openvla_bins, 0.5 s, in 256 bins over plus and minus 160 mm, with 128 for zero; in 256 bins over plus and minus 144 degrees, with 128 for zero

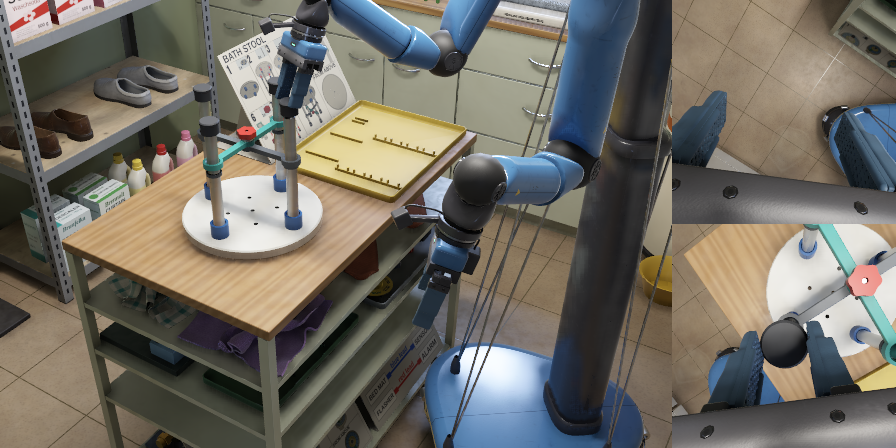R -94 -254 1648, -28 89 36, -56 -46 69, 39. L 141 121 1281, -29 83 48, 17 -45 88, 94. Base. Camera 1047, -1 -83 -56

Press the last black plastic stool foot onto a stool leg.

128 144 139 128 128 128 79 128 128 128 128 128 128 255 128 128 128
